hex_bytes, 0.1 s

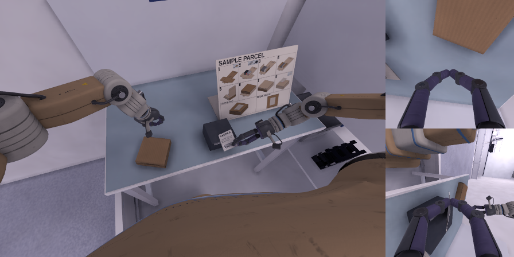R 172 538 271, -83 50 -25, -48 -86 -15, 0, tips 0 -6 145, 0 6 146. L -162 545 376, 8 94 33, -96 16 -23, 0, tips 0 7 146, 0 -7 146. Base. Head -18 57. Camera 643, 0 84 54, 100 0 0

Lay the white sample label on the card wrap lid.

8828527D5800800800FFF80080C7FA8007ED7F3800800800800800800FFF800800800800800800800800800800800
